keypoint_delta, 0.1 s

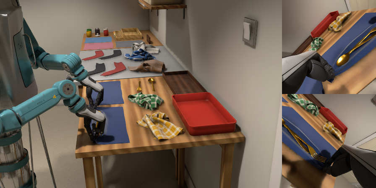R -194 579 1047, -8 100 -1, 99 8 13, 0, tips 15 37 125, 17 52 126, 6 44 65. L -234 573 1334, -10 99 -1, -99 -11 -13, 0, tips 15 -39 125, 21 -50 125, 5 -48 125. Base. Camera 603, -1 37 93, 100 3 0

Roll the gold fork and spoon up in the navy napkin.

R502495500490499497499501498t502522491i503478490m500501498 L500500500t504465483i498523489m500509495
